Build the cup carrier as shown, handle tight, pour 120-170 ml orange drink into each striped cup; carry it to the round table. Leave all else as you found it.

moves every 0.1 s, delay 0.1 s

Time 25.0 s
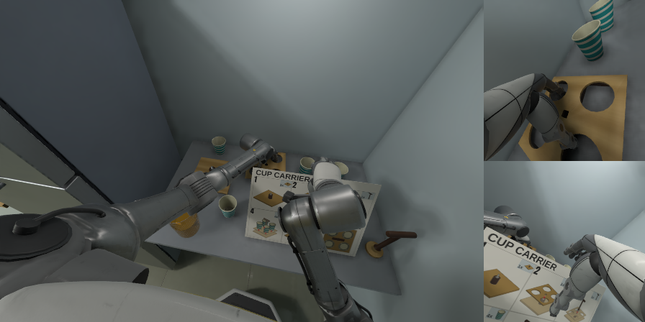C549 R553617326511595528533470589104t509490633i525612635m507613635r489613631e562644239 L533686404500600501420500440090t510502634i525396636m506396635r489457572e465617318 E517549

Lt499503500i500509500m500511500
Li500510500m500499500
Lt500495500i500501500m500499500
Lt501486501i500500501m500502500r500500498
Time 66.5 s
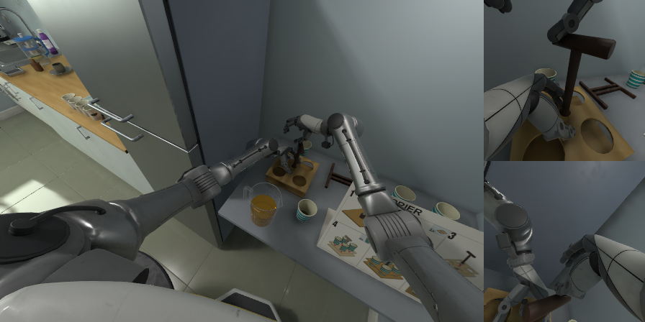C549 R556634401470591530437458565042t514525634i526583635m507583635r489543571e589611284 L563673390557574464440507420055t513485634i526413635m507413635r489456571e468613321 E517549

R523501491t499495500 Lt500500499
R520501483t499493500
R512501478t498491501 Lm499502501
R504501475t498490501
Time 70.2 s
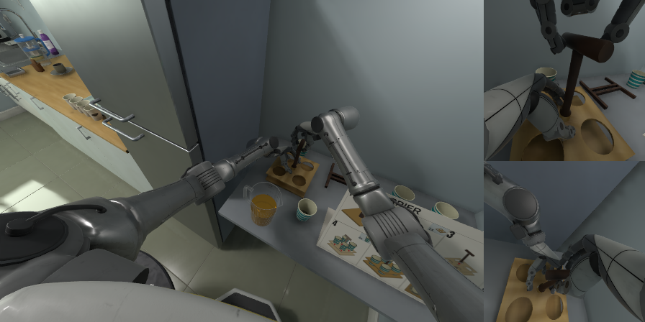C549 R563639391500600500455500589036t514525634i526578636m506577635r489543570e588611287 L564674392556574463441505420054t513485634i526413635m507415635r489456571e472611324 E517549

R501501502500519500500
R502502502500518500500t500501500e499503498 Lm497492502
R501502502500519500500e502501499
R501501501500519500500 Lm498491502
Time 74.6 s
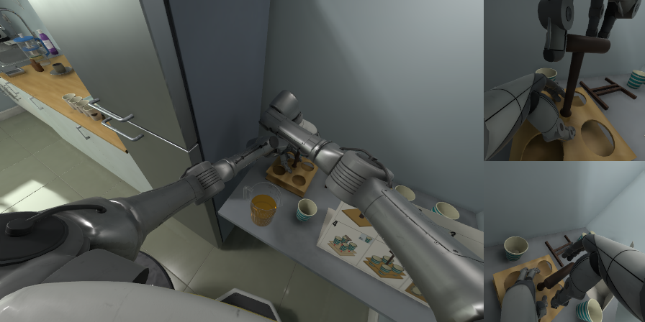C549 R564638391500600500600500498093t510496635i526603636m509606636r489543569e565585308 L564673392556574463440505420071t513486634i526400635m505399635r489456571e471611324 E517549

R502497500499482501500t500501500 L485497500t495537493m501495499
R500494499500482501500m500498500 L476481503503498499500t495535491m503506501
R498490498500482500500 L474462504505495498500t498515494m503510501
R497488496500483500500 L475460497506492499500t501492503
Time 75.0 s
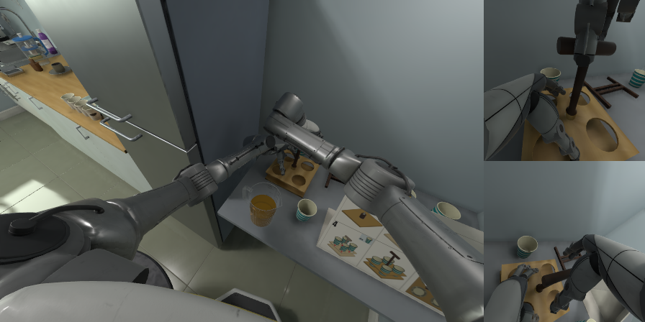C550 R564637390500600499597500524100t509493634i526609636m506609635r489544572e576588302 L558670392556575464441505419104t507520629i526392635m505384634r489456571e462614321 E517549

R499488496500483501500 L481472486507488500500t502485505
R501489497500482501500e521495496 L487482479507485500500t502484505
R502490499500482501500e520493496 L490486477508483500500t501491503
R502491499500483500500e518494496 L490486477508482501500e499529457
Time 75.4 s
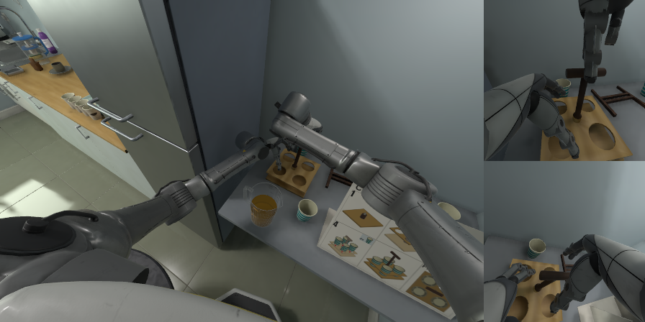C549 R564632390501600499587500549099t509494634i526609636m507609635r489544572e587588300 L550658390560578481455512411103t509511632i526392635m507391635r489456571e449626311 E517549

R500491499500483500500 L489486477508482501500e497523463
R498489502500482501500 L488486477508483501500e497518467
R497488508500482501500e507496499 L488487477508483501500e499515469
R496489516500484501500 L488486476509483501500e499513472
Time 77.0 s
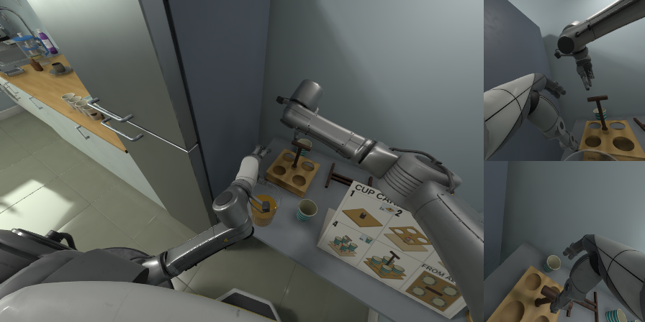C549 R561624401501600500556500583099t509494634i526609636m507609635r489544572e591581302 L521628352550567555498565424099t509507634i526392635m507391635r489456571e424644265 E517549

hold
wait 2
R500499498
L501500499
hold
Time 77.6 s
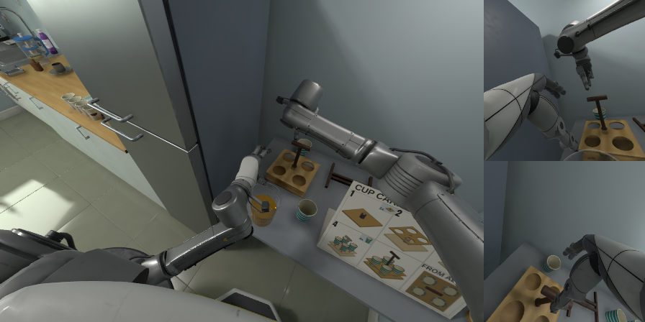C549 R561624400501600500556500583099t509494634i526609636m507609635r489544572e591581302 L521629352551567555497565424099t509507634i526392635m507391635r489456571e424644265 E517549

hold
hold
B502498504
B509491517
B518480534
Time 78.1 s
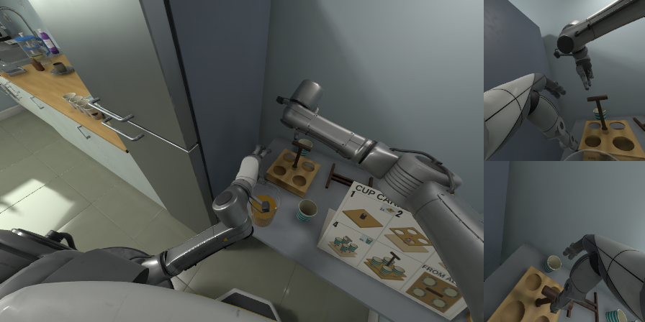C549 R561624401501600500556500583099t509494634i526609636m507609635r489544572e592581301 L522628352551567555497565424099t509507634i526392635m507391635r489456571e424644266 E517549

B527472549
B531468557
B532468557
B527473549
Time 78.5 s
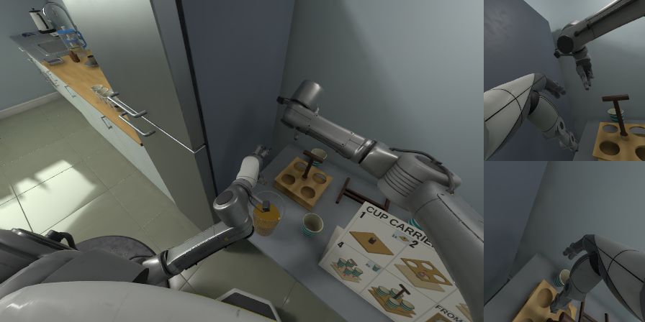C549 R561625401500600499556500583099t509494634i526609636m507609635r489544572e590581299 L522629353551567554497564424099t509507634i526392635m507391635r489456571e423644266 E517549

B518481534
B508491516
hold
hold
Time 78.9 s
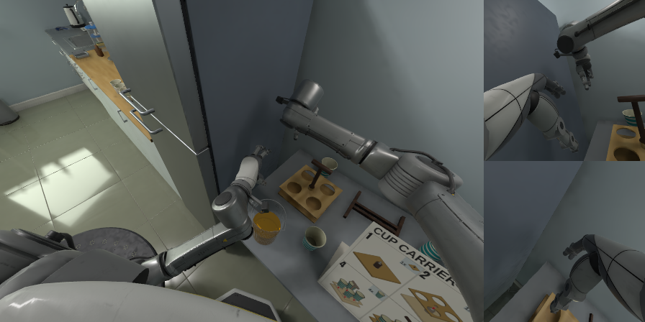C550 R561624400500600499556500583099t509494634i526609636m507609635r489544572e590581300 L521629351551567554497564424099t509507634i526392635m507391635r489456571e423644264 E517549

R499499499
hold
hold
hold
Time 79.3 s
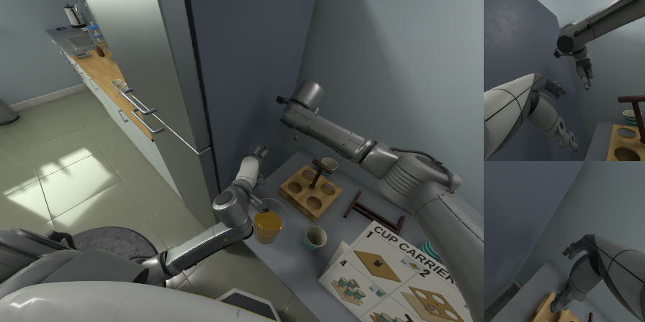C549 R561624401501600499556500583099t509494634i526609636m507609635r489544572e591581302 L522629352551567555497565424099t509507634i526392635m507391635r489456571e424644265 E517549

hold
hold
hold
R507503498500494500500
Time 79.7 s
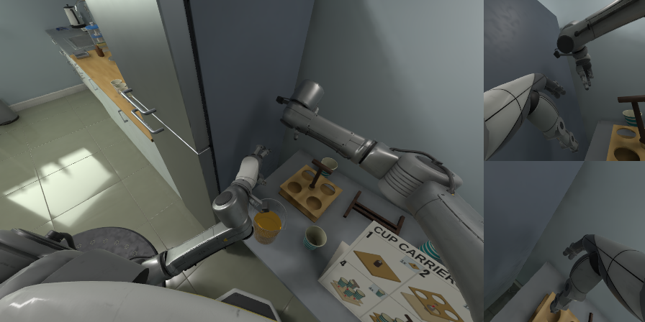C549 R561624400501600500556500583099t509494634i526609636m507609635r489544572e592581302 L521628352551567555497565424099t509507634i526392635m507391635r489456571e424644265 E517549

R515508497500487500500
R520511495500484500500
R522511495501482500500
R522511495501481499500
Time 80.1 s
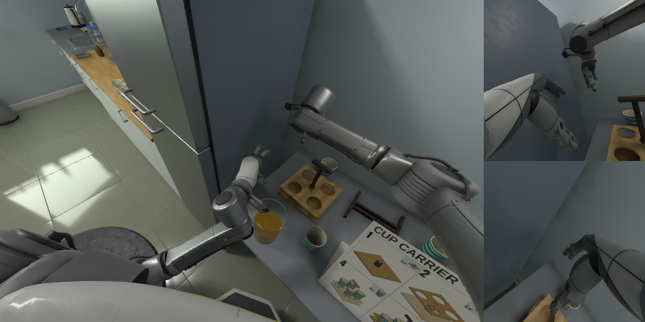C549 R567628399501600500540500592099t509494634i526609636m507609635r489544572e598583298 L521629352551567555497565424099t509507634i526392635m507391635r489456571e424644265 E517549

R522512495500481499500
R521512495500482500500
R522512495500482500500
R523514495500481500500e518496489
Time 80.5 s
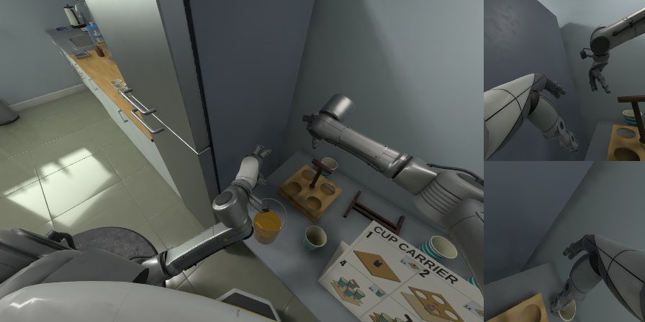C549 R576633398503600500513499599099t509494634i526609636m507609635r489544572e608584292 L521629352551567555497565424099t509507634i526392635m507391635r489456571e424644265 E517549

R524516495500481500500
R525519494501481500500
R526521494501482500500
R527523493500482500500
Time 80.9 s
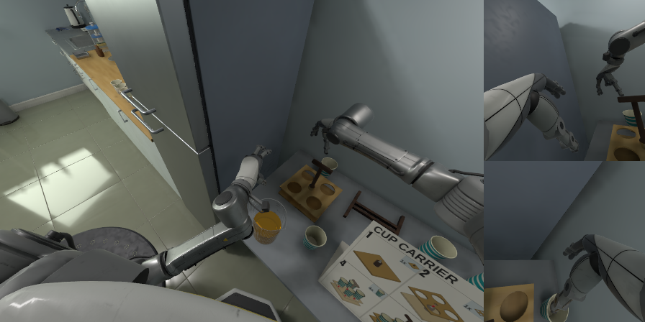C549 R586641396503600501484499599099t509494634i526609636m507609635r489544572e615583287 L521629352551567555497565424099t509507634i526392635m507391635r489456571e424644265 E517549

R528524493500482499500
R528526493500481499500
R528526493500482499500
R524521494500484499500
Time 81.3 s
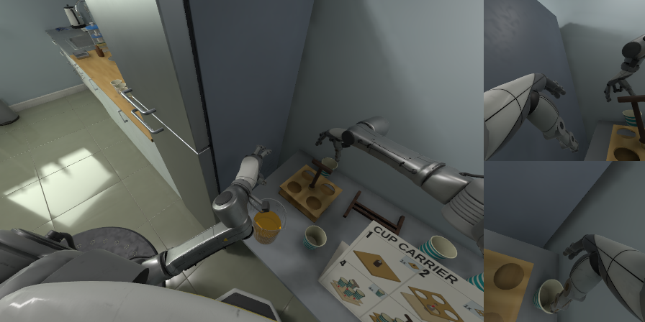C549 R600654393504600502455500589099t509494634i526609636m507609635r489544572e617582285 L521629352551567555497565424099t509507634i526392635m507391635r489456571e424644265 E517549

R518516495500487499500
R509508497500493499500
R503502497
hold
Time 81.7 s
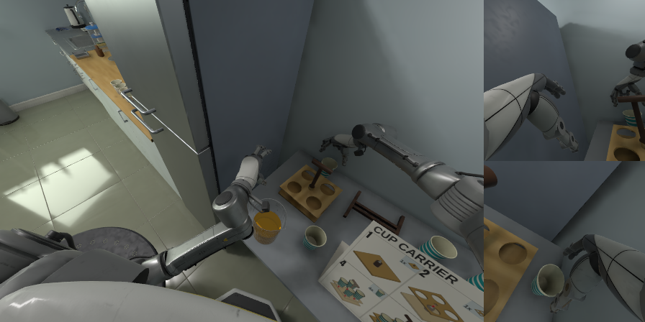C549 R606659392504600503445500583099t509494634i526609636m507609635r489544572e614583287 L521629352551567555497565424099t509507634i526392635m507391635r489456571e424644265 E517549

R499499498500500500500
hold
hold
R499498499
hold
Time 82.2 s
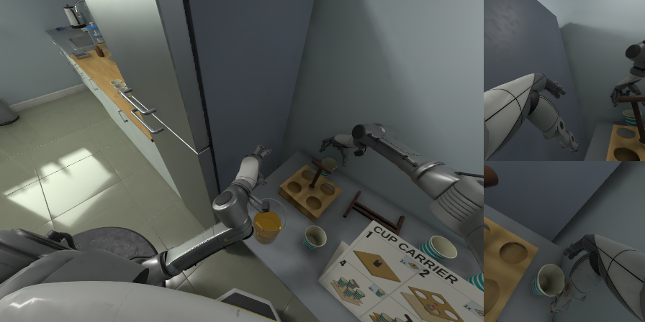C549 R606659392504600503445500583099t509494634i526609636m507609635r489544572e614584287 L521629352551567555497565424099t509507634i526392635m507391635r489456571e424644265 E517549

hold
R498497499
hold
hold
hold
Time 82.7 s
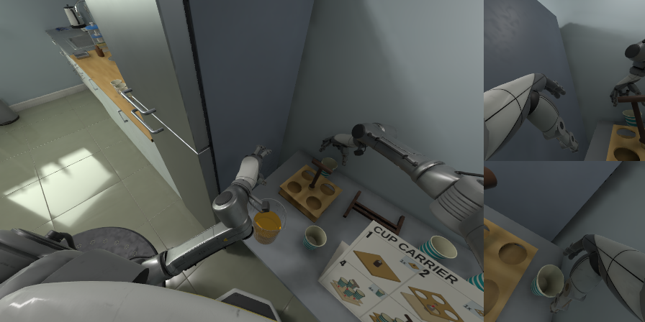C549 R605658393504600503445500583099t509494634i526609636m507609635r489544572e614583287 L521629352551567555497565424099t509507634i526392635m507391635r489456571e424644265 E517549

E491500
E467500
E434500
E406500
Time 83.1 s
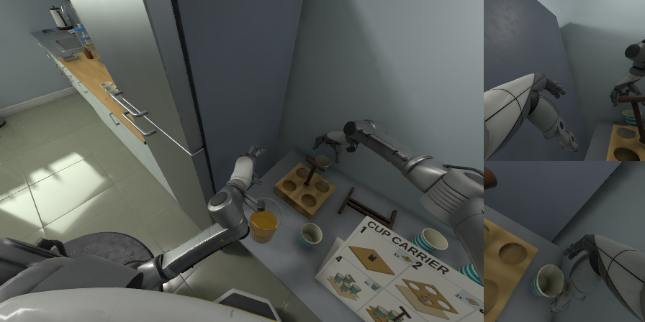C549 R594659400504600503439500579099t509494634i526609636m507609635r489544572e609583295 L513629353547567558502565424099t509507634i526392635m507391635r489456571e421644260 E513549

E392500
E399500
E425500
hold
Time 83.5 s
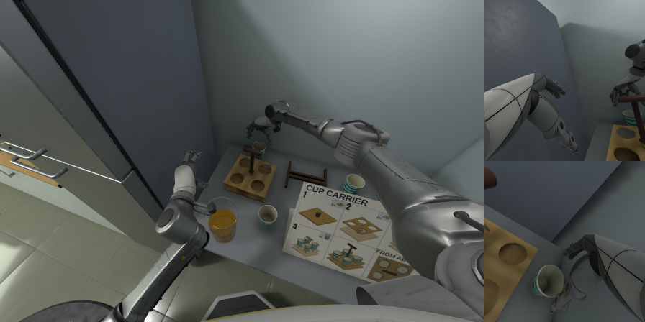C549 R513659424503600505412500547099t509494634i526609636m507609635r489544572e571583335 L459629348518567572534565432099t509507634i526392635m507391635r489456571e415644225 E489549

hold
hold
hold
hold
hold
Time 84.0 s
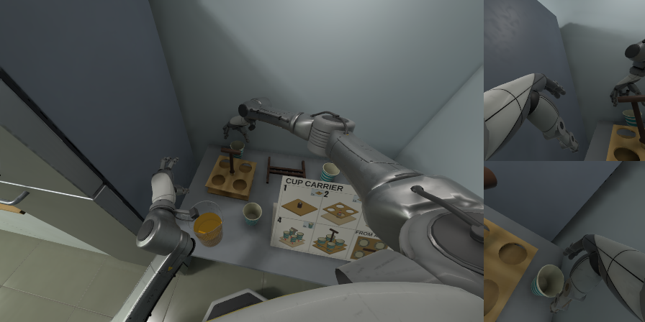C549 R493659424502600505407500538099t509494634i526609636m507609635r489544572e560583342 L447629343511567574541565435099t509507634i526392635m507391635r489456571e416644216 E483549

hold
R501509496t500503500i500498500m500496500
R502519494501500500500t501506500i500494500m500493500
R502523495t501509500i500491500m500490500
R502521496t502510500i500490499m500489500
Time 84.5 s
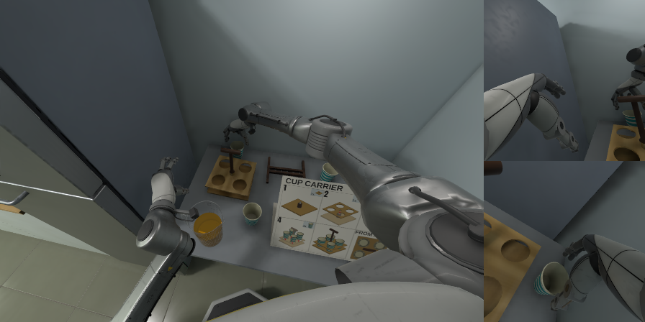C549 R494664423502600505407500538090t510498634i526605636m507604635r489544572e559586341 L447629343511567574541565435099t509507634i526392635m507391635r489456571e416644216 E483549

R500520497t502510500i500490499m500489500
R500517497t502511500i500490500m500489500
R499509497t502509500i500495500m500495500
R500502498t501503500i500494500m500495500
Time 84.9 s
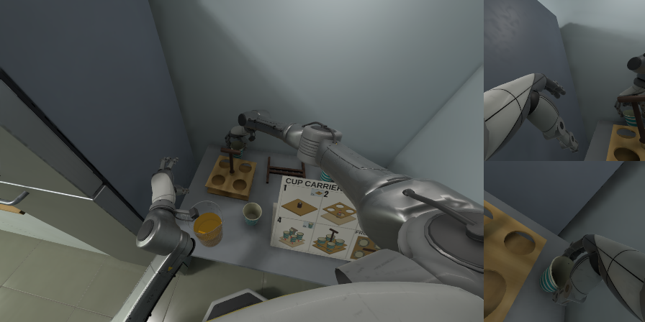C549 R494673423502600505407500538065t512510634i526592635m507591635r489544572e554590339 L447629343511567574541565435099t509507634i526392635m507391635r489456571e416644216 E483549

Rt500499500i500499500m500499500
Rt500503500i500498500m500496500r500500499
Rt500510499i500497500m500496499r500500497
Rt500511499i500495500m500495499
Rt500512499i499493500m500493499r500500497
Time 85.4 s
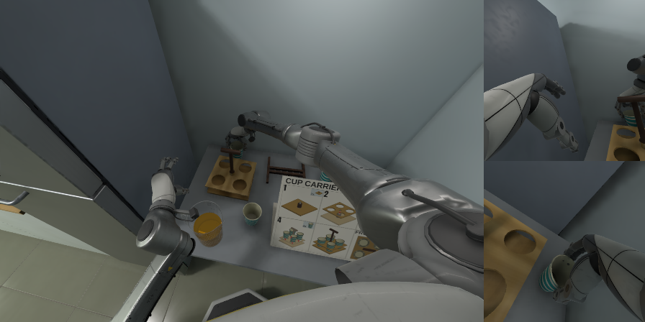C549 R494673423502600506407500538061t512512634i526589635m507589635r489544571e552590339 L447629343511567574541565435099t509507634i526392635m507391635r489456571e416644216 E483549

Rt500511500i499492500m500492499r500500497
R500495497500499500500t500511499m500492499r500500497
R498482496500497500500t500511499r500500497
R495469494500494500500t500511499i500495499m500494499r500501497e512484507
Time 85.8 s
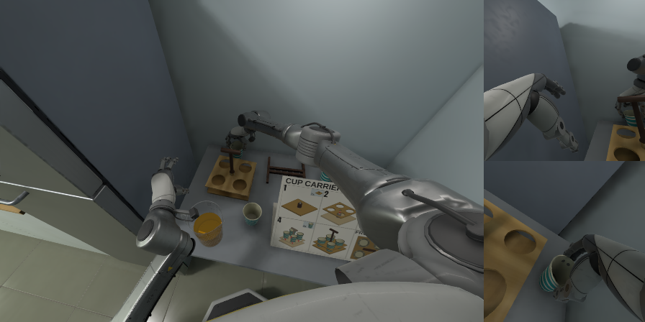C549 R494673423502600505407500537057t513514634i525587636m507587635r489544567e553590339 L447629343511567574541565435099t509507634i526392635m507391635r489456571e416644216 E483549

R489468490500489500500t500508499i500497499m500496499r500501497
R483473487500485500500t499505500i500498500r500501497
R480476485500482500500t499503500i500499500m500498500r500501498
R479476484499481500500t499502500m500499500r500501500
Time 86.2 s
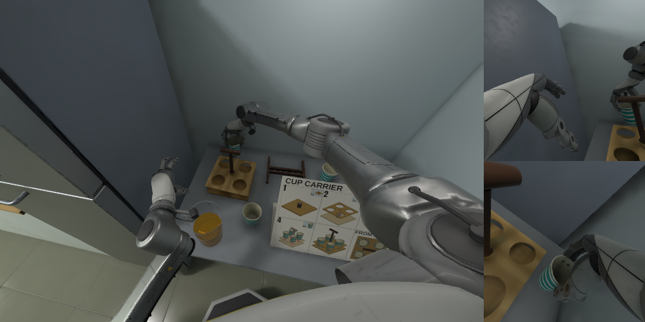C549 R489661420501600506403500523055t513515634i525586635m507586635r489545563e557585342 L447629343511567574541565435099t509507634i526392635m507391635r489456571e415644216 E483549

R480476484499481500500t499501500i501500500r500500502
R481477484500482500500t499501500r500499504
R481476484500482500500t499500500i500501500m500499500r500499504
R482479482499482500500t499500500r500499504
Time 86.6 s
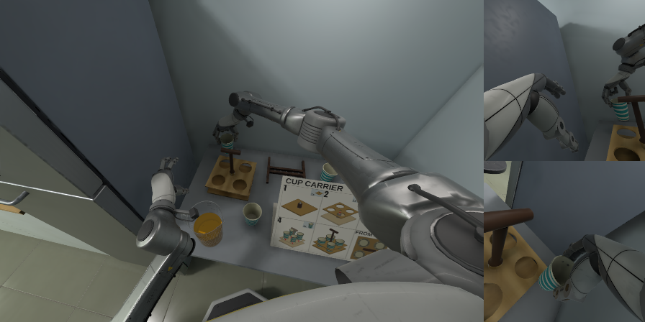C549 R481652414500600507400500496056t513514634i526586635m507586635r489545564e553580343 L447629343511567574541565435099t509507634i526392635m507391635r489456571e416644216 E483549

R490492476499484500500t499500500
R498506469499488500500t499502500i500499500
R507516471499493500500t499505500i500498500m500498500r500500499e519510496
R511519476t499507499i500497500m500497499r500501498
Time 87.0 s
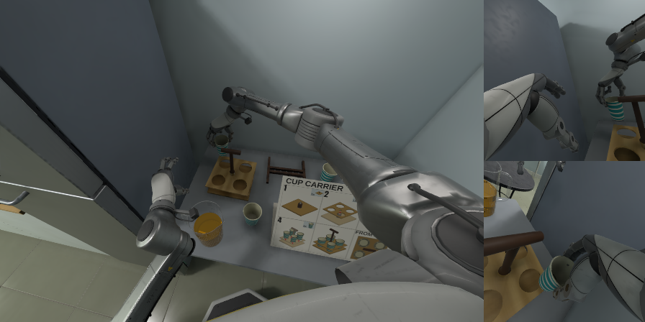C549 R477649405499600506404500473057t512513634i526587635m507586635r489544568e553580343 L447629343511567574541564435099t509507634i526392635m507391635r489456571e416644216 E483549

R508514486t499506499r500500497
R502505494t499506499i500497500m499496499r500501497
Rt499504500m499497500
Rt499503500i500498500r500501500
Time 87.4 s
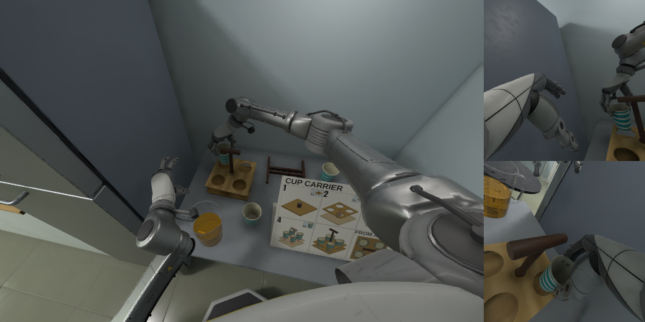C549 R479654398498600506404500471055t513515634i526586635m507586635r489544565e558583342 L447629343511567574541565435099t509507634i526392635m507391635r489456571e415644216 E483549

Rt499502500i500499500m500498500r500499502
Rt499502500r500499503
R501499499t499502500m500499500
R502499499t499501500r500500502
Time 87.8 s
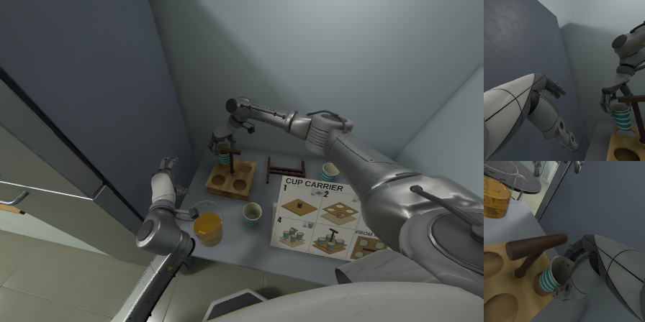C549 R479654398498600505404500471056t513514634i526586636m507585635r489544566e559583342 L447629343511567574541565435099t509507634i526392635m507391635r489456571e416644216 E483549

Rt499502500r500500502
Rt499502500
Rt500502500
Rt500502500r500500501
R500504499t500502500
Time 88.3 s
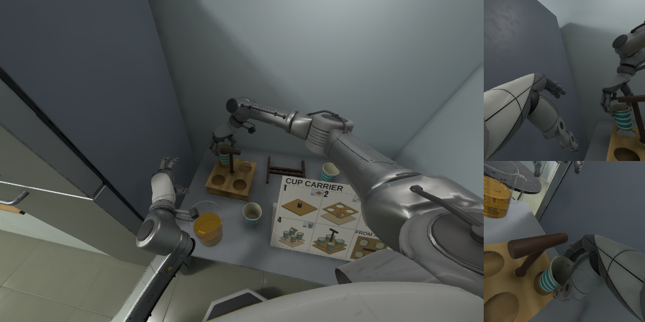C549 R479654398498600505404500471056t512513634i526586636m507586636r489544569e559583342 L447629343511567574541565435099t509507634i526392635m507391635r489456571e416644216 E483549

R499512499t500502500
R499517499t500502500
R499518499t500502500i499500500
R500518499t500502500
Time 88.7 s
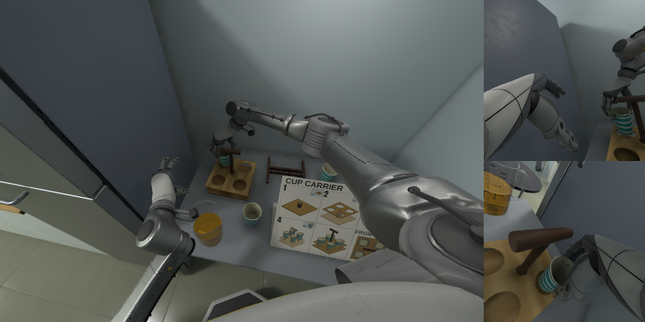C549 R479659399498600505404500471056t512513634i526586636m507586636r489544569e556585341 L447629343511567574541565435099t509507634i526392635m507391635r489456571e416644216 E483549

R501518498t500502500
R502517497t499503500i500499500
R501517497t499504500
R501513497501500500500t499504500r500500499
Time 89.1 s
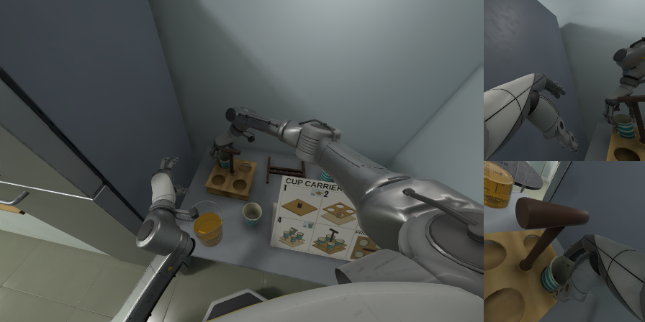C549 R479667399498600505404500471057t512513634i525586636m506586636r489544569e552589340 L447629343511567574541565435099t509507634i526392635m507391635r489456571e416644216 E483549

Rt499503500
Rt499503500
Rt499502500
Rt499502500
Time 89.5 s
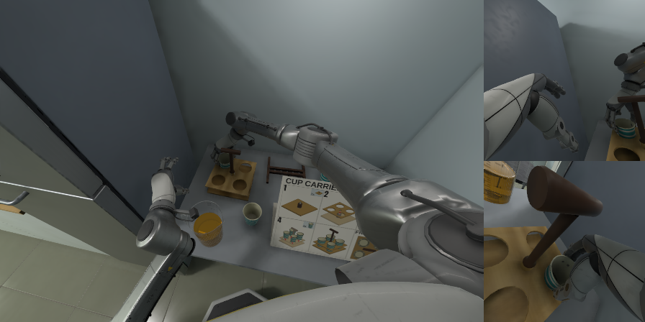C549 R480671398498600506404500471056t512514634i525586636m506586636r489544568e551591339 L447629343511567574541565435099t509507634i526392635m507391635r489456571e416644216 E483549

Rt500501500m500499500
Rt500501500i500501500m500500501
Rt500499500m500501500
hold
Rt500498500i500501500m500501499
Ri500502500m500502500
Rt499495500i500505500m500505500
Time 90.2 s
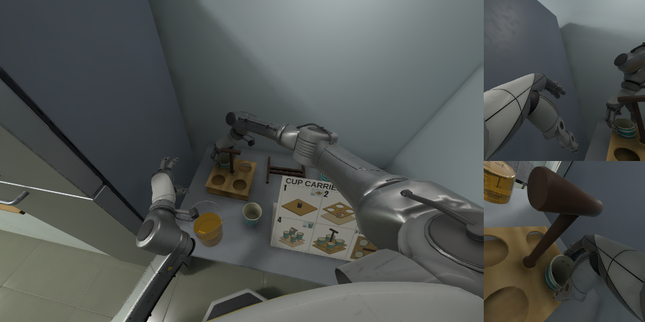C549 R480671398498600506404500471059t512512634i525588636m506587636r489544568e551591339 L447629343511567574541565435099t509507634i526392635m507391635r489456571e416644216 E483549

Rt499492500i500508500m500509500r500500501
Rt498490500i500510500m500511500r500500502
Rt498489500i500511500m500512500
R500499499t498489499i500511500m500511500r500499502
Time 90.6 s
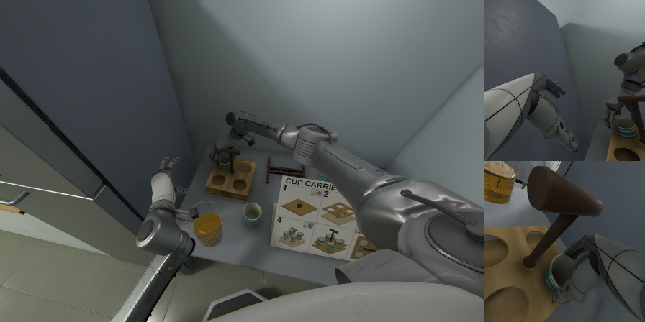C549 R480671398498600506404500471075t511505635i526596636m507596636r489544569e551591339 L447629343511567574541565435099t509507634i526392635m507391635r489456571e416644216 E483549

Rt499492499i500509499m500509499
hold
Ri500502500m500503500
hold
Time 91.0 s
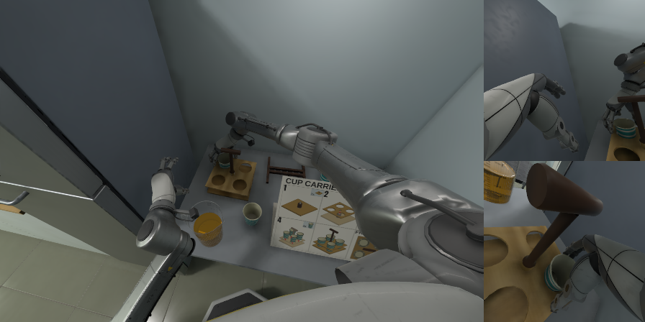C549 R479671398498600506404500471098t509494634i526608635m507608635r489543571e551591339 L447629343511567574541565435099t509507634i526392635m507391635r489456571e416644216 E483549

hold
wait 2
R500488498
R501471498
R512464498499503500500e528483507
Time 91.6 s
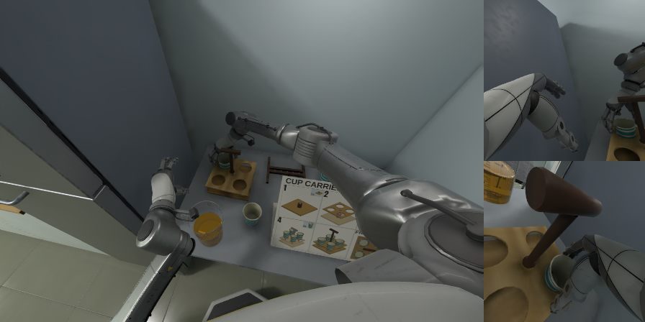C549 R479668398498600506404500471099t509493634i526608636m507609636r489543571e555589340 L447629343511567574541565435099t509507634i526392635m507391635r489456571e416644216 E483549

R531473499498509500500
R546485500498513500500
R554495500497515500500
R557499501497516499500
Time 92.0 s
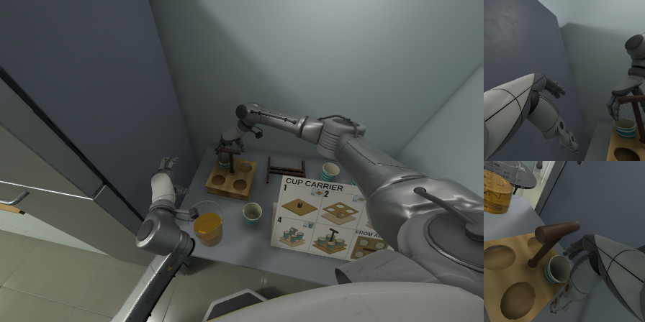C549 R490658398499600505402500482099t509493634i526608636m507609636r489543571e570585340 L447628343511567574541565435099t509507634i526392635m507391635r489456571e416644216 E483549

R556500501497516499500e545493487
R555499501497516499500
R556499500497516499500
R556500499498515499500
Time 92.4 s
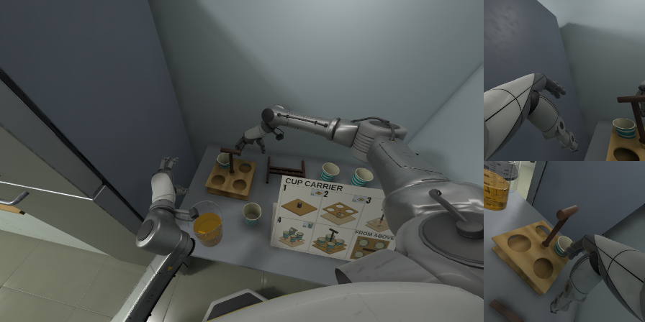C549 R514658399501600500400501506099t509493634i526608636m507609636r489543571e590583334 L447629343511567574541565435099t509507634i526392635m507391635r489456571e415644216 E483549

R555499499498513499500
R555499497498511499500e529491486
R554499495497508499500e527489485
R554499492e524491485
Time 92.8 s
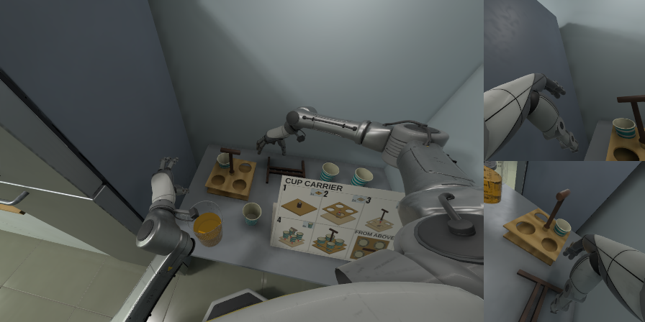C549 R538658399502600497403503526099t509493634i526608636m507609636r489543571e606579326 L447629343511567574541565435099t509507634i526392635m507391635r489456571e415644217 E483549

R554499490498500499500e521493485
R554500487497497499500e518493486
R553499486497495499500
R553498486497495499500
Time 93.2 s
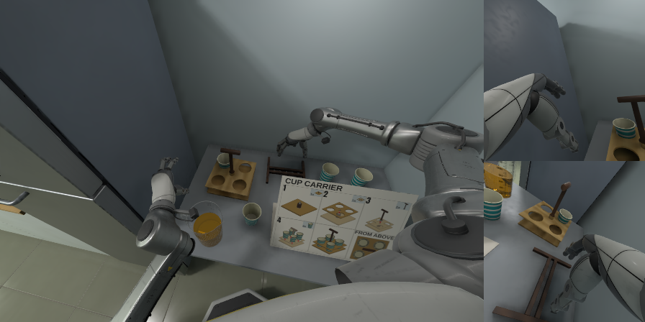C549 R562659395503600494404504527099t509493634i526608636m507609636r489543571e617575319 L447629343511567574541565435099t509507634i526392635m507391635r489456571e415644217 E483549

R553499485497495499500
R553500485497494499500
R553499485497494499500
R549499487497495499500
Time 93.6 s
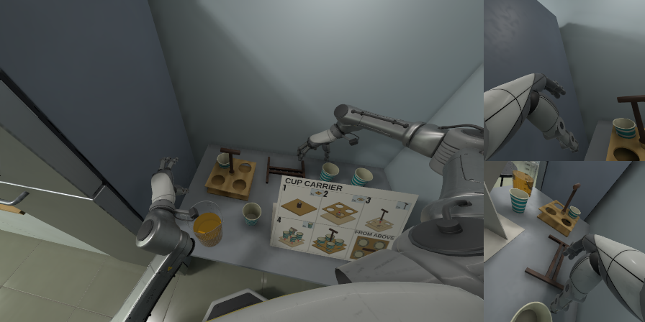C549 R585659389504599490402506519099t509493634i526608636m507609636r489543571e623573313 L447629343511567574541565435099t509507634i526392635m507391635r489456571e415644217 E483549

R542499488497495499500e501498498
R528499491e499498503
R512499495e498499503
Re497501504
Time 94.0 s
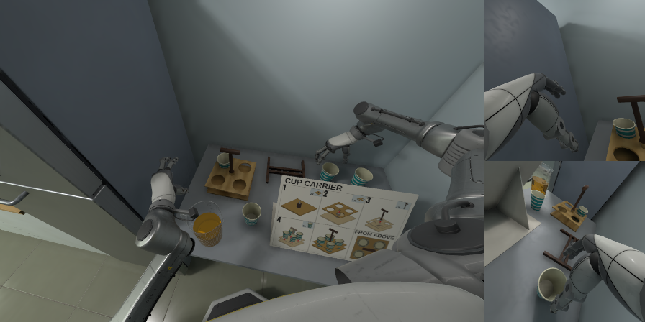C549 R603659384505599488401507513099t509493634i526608636m507609636r489543571e625572311 L446629343511567574541565435099t509507634i526392635m507391635r489456571e415644217 E483549

hold
R499498499
hold
hold
R498498499
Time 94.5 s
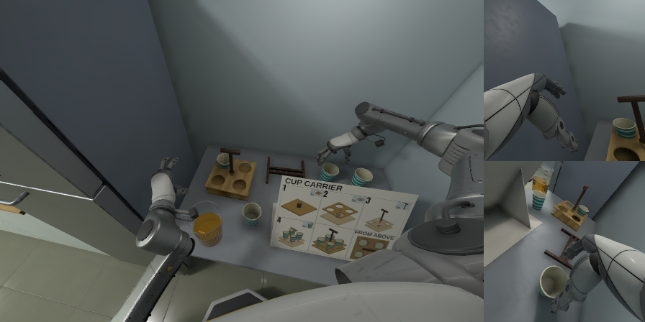C549 R603659384506599487401507513099t509493634i526608636m507609636r489543571e625571311 L446629343511567574541565435099t509507634i526392635m507391635r489456571e415644217 E483549

hold
hold
hold
R501509497500499499500t501504500i500497500m500497500
